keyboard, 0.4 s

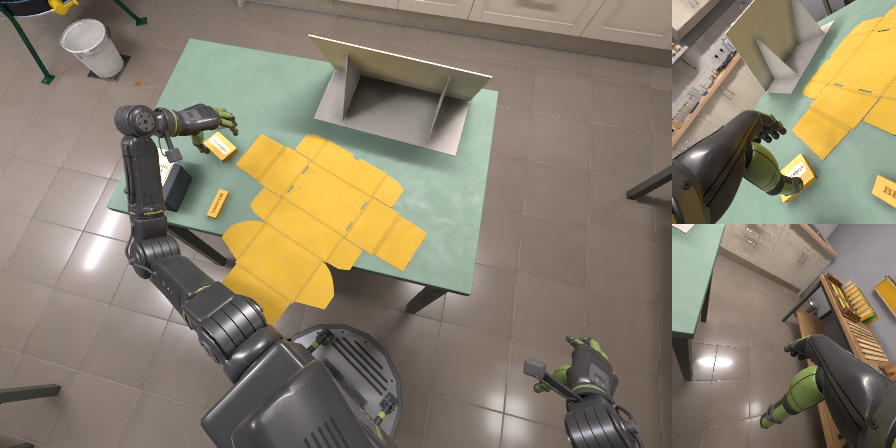R 396 775 -17, 0 100 0, 70 0 72, 96, tips 15 -12 123, 21 106 124, 4 106 125, -13 107 122, -28 104 102. L -338 812 527, 7 99 10, -80 12 -59, 72, tips 15 -3 124, 21 -90 125, 4 -91 126, -13 -91 122, -27 -92 108. Base. Camera 909, -4 94 34, 100 4 0

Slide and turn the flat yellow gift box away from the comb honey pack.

L> d74 r12 s54 i4 e15 l9
